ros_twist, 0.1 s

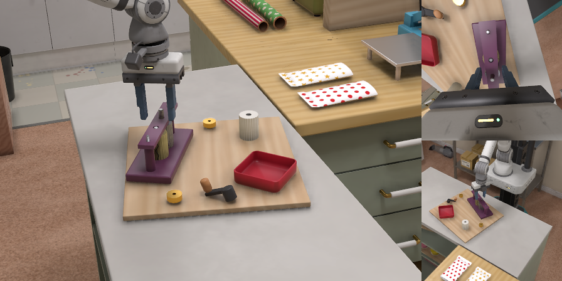R 564 101 116, 2 0 -100, -87 49 -1, 46. Camera 299 -1129 708, 26 85 -47, 95 -31 -4

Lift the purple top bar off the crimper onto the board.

twist: {linear: {x: -0.001, y: 0.000, z: -0.036}, angular: {x: 0.00, y: 0.00, z: 0.00}}
gripper: {position: 0.046}
